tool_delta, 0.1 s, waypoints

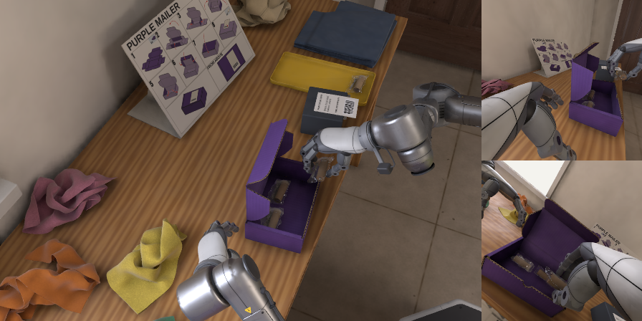R 179 929 742, -19 98 7, -93 -20 31, 29, tips 15 28 134, 25 73 135, 7 73 135, -11 70 131. L -6 970 550, 48 81 33, 43 11 -90, 89, tips 10 2 134, 25 -103 135, 6 -104 135, -12 -104 131. Base. Camera 1832, -1 77 64, 100 1 0

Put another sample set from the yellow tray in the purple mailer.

R582521524503500500485t500512498i499490497m500498500r500499500 L500500500500500499499t500499500i500500500m500500500r500500500 B501500500
